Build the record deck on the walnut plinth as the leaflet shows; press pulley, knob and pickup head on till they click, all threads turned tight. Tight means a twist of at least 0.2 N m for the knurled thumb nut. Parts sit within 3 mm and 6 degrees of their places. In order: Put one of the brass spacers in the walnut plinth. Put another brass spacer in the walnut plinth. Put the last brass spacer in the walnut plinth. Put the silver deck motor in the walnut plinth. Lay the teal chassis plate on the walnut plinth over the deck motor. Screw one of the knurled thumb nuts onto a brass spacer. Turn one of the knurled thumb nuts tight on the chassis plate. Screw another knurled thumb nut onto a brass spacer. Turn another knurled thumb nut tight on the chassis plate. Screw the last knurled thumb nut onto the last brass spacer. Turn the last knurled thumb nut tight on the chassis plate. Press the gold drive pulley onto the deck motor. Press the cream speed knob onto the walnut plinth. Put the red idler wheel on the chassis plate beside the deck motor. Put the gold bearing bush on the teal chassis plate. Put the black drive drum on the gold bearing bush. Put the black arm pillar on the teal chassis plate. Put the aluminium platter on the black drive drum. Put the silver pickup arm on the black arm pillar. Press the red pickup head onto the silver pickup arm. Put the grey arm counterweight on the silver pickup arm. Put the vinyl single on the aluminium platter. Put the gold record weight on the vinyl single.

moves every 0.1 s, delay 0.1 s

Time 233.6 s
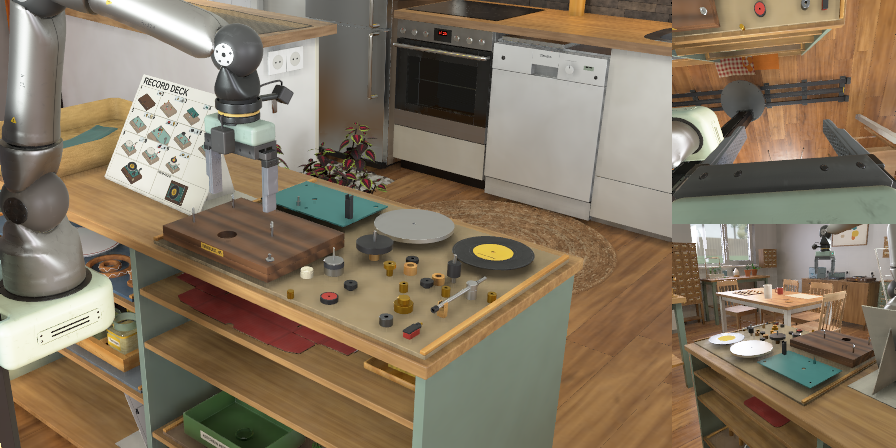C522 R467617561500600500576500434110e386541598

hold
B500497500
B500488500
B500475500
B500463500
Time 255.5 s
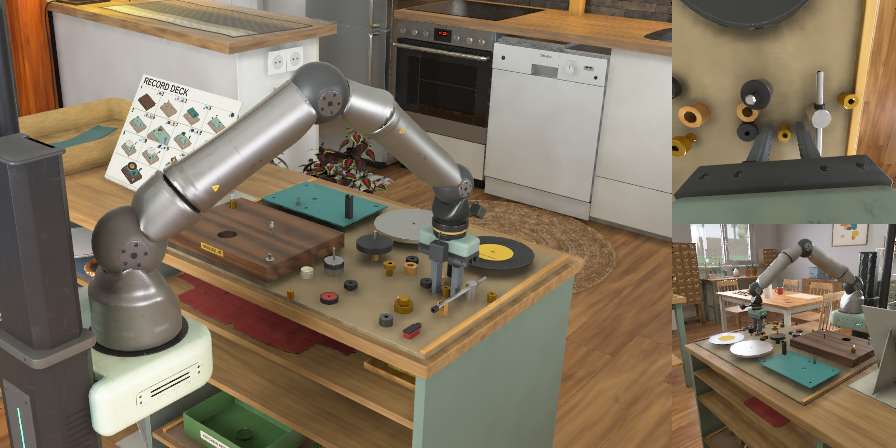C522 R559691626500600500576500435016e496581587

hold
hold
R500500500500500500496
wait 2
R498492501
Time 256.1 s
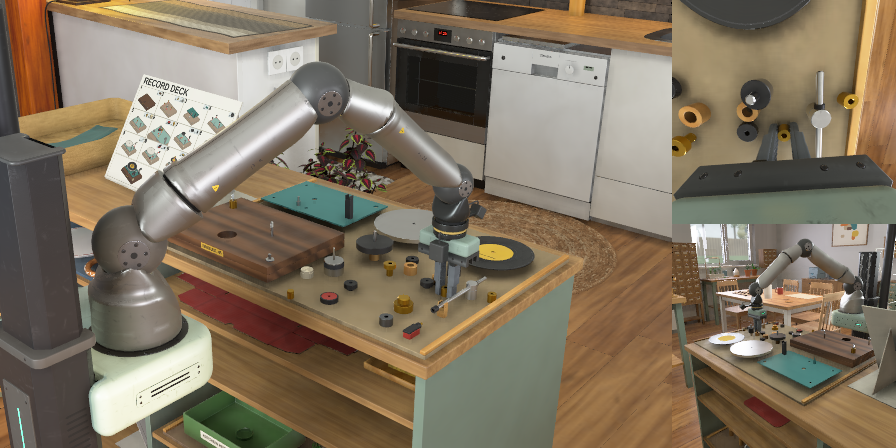C522 R559691626500600500576500435016e496581587

R493484503
R480479510
R467478517
R459479522
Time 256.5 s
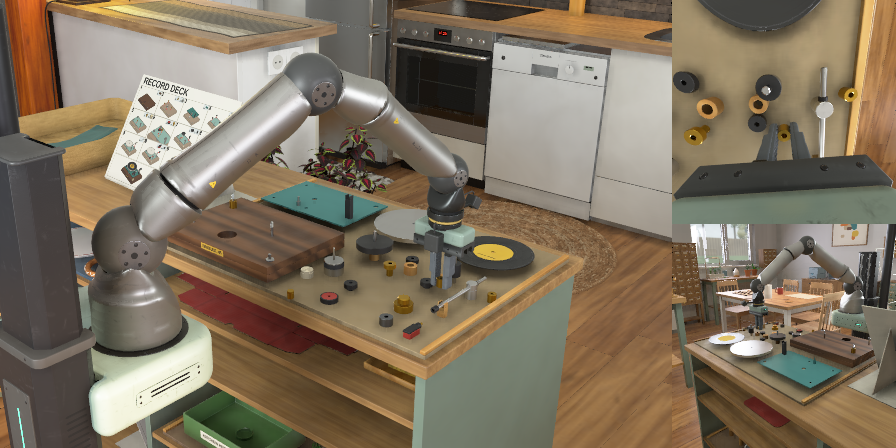C522 R552684629500600500576500435016e489573587

R457483522e476479505
R456487522e477481505
R455488523e476483507
R455489524
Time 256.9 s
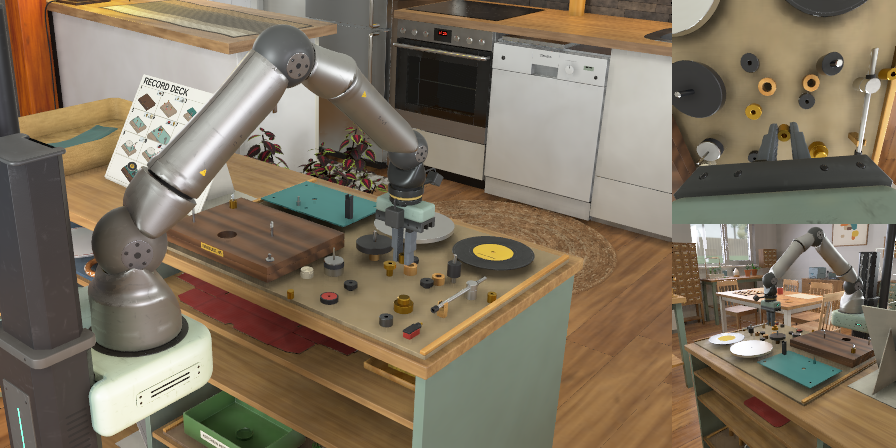C522 R535678638500600500576500435016e481566589

R455490523
R455491523
R454492524
R454493524
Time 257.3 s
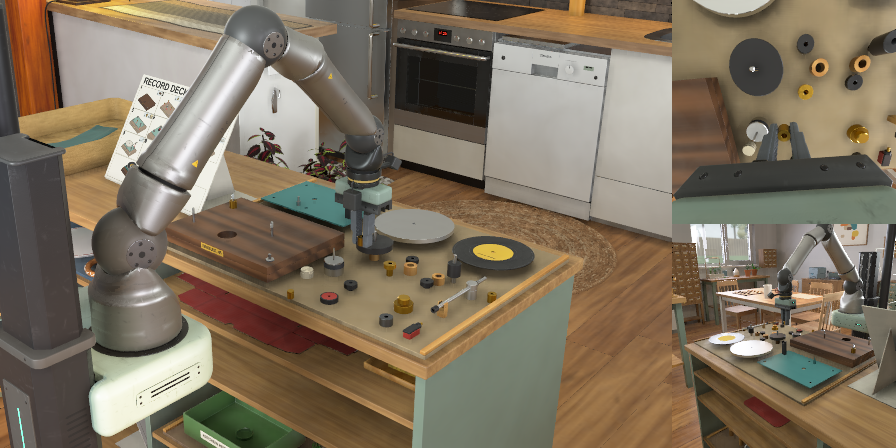C522 R512673650500600500576500435016e467558594

R455493523
R455493523
R455494524
R454494524
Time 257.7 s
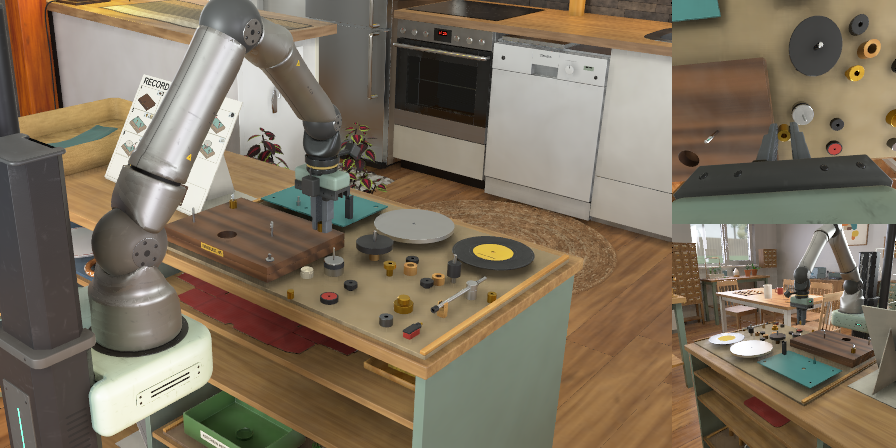C522 R492670660500600500576500435016e458555598

R454494524
R454495523
R455496523
R455496524
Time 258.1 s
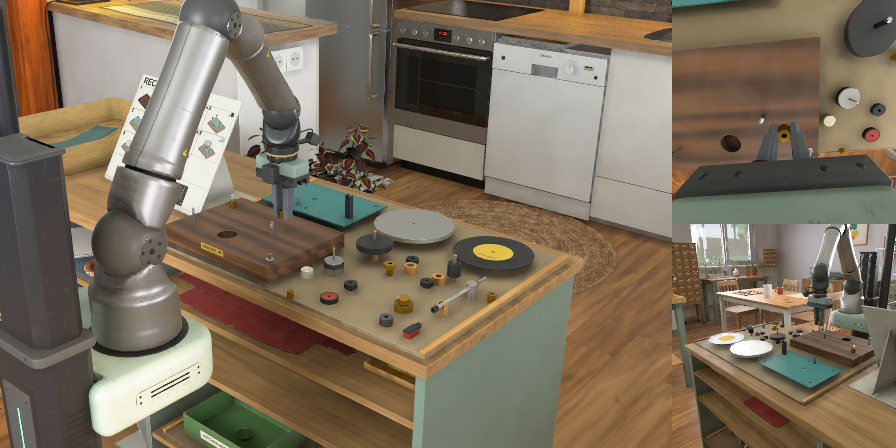C522 R471667671500600500576500435016e449554602

R454496524
R454497524
R454497524
R454498524e488507516
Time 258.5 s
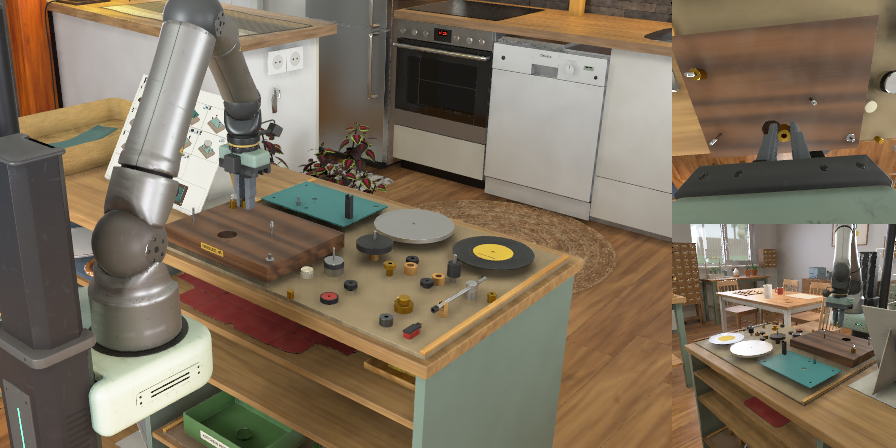C522 R450666681500600500576500435016e442556609

R455498523
R458500521
R463501519
R474502514
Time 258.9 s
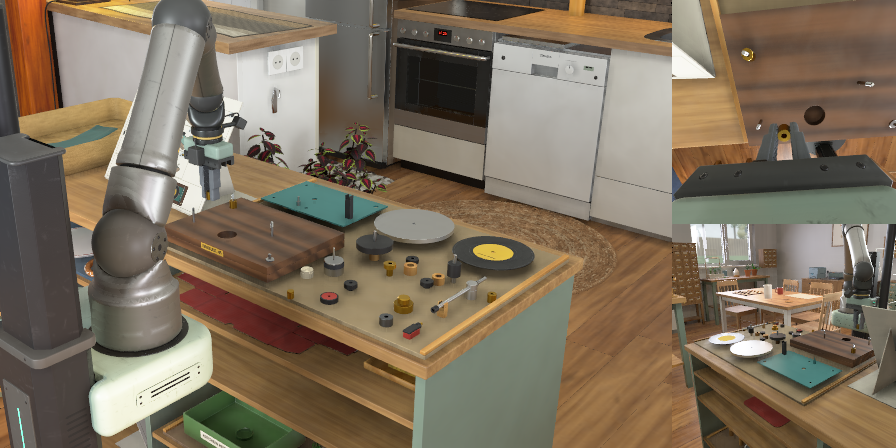C522 R431665691500600500576500435016e436559616

R484502508
R491502504
R496502502
hold
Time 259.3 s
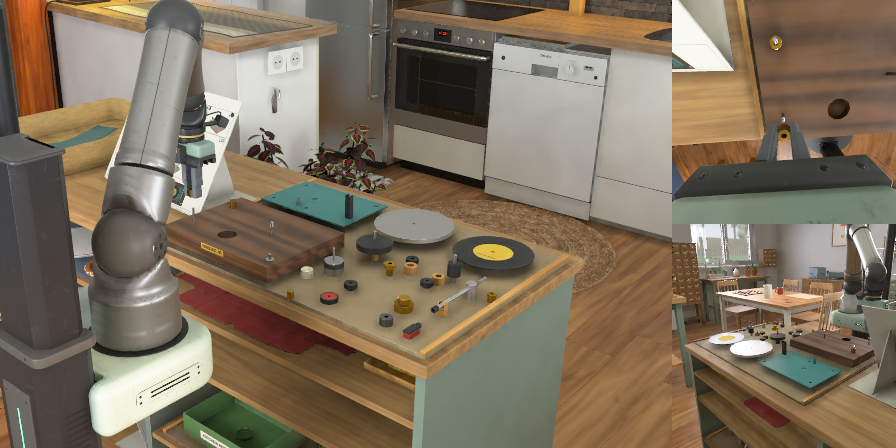C522 R424666695500600500576500435016e434561618

hold
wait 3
R500506500
R500512500
R500514500
